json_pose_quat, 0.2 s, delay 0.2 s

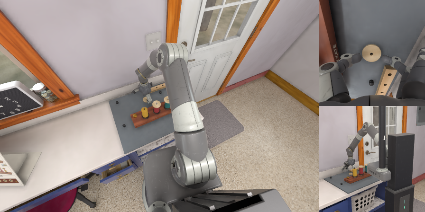R 679 80 817, 3 0 -100, 96 27 3, 53, tips 0 -39 162, 30 125 156, 0 37 164, -30 124 157. Base. Head -15 56. Camera 9 138 1661, 55 -14 -82, -25 -97 0
{"arm": {"position": [0.679, 0.080, 0.817], "rotation": [0.009, 0.606, 0.796, 0.009], "gripper": 0.053, "thumb": [0.000, -0.039, 0.162], "index": [0.030, 0.125, 0.156], "middle": [0.000, 0.037, 0.164], "ring": [-0.030, 0.124, 0.157]}, "base": [0.000, 0.000, 0.000], "head": [-0.257, 0.970]}

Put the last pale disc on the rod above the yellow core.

{"arm": {"position": [0.680, 0.080, 0.800], "rotation": [0.009, 0.606, 0.795, 0.010], "thumb": [0.000, -0.040, 0.162], "index": [0.030, 0.126, 0.157], "ring": [-0.030, 0.125, 0.157]}, "head": [-0.255, 0.970]}
